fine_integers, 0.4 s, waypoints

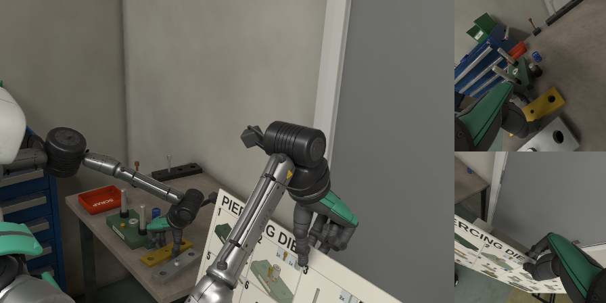R 443 -439 403, -18 -1 -98, 98 2 -18, 0, tips 16 39 124, 25 50 126, 7 52 125, -10 43 56, -22 42 51. L 559 186 15, -1 3 -100, 15 -99 -3, 38, tips 15 -21 124, 24 -74 125, 6 -74 125, -10 -41 58, -22 -40 53. Base. Camera -98 -944 907, 55 73 -42, 81 -58 4
44312,-43915,40306,-21071,-21509,2053,0,1629,3888,12408,2510,4961,12551,741,5155,12464,-1024,4282,5609,-2195,4179,5071,55948,18614,1531,-31065,-2271,60,3822,1526,-2088,12420,2422,-7405,12528,631,-7414,12484,-986,-4057,5776,-2155,-4036,5287,0,0,0

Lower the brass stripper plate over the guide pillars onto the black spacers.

44293,-43857,40477,-21068,-21505,2060,0,2443,7501,10404,1584,2687,11351,441,3657,11568,-1060,4230,5590,-2127,4097,5141,55921,18601,4459,-31139,-671,95,0,1676,-5109,11523,2206,-5749,12135,628,-5876,12083,-984,-4189,5629,-2155,-4136,5087,8,19,1
